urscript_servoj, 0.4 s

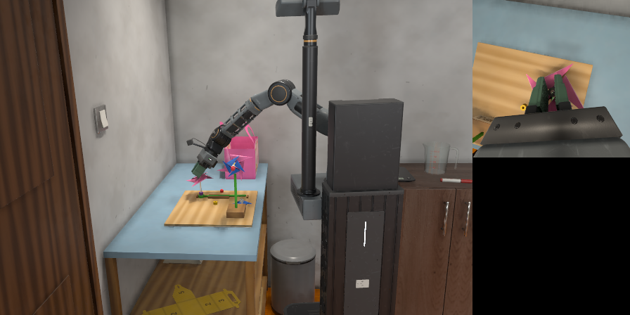R joints -67 48 85 -124 -26 -84, 245 599 130, -13 60 -79, 97 23 2, 15. Torso joints 528. Base. Camera -1595 467 700, 96 -2 -27, -3 -100 -3
servoj([-1.1626, 0.8305, 1.4768, -2.1686, -0.4491, -1.4599])
rq_move(215)
set_torso([0.528])
set_base([0.000, 0.000, 0.0000])

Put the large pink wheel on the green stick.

servoj([-1.1332, 0.8262, 1.5636, -1.7350, -0.4547, -1.9009])
rq_move(255)
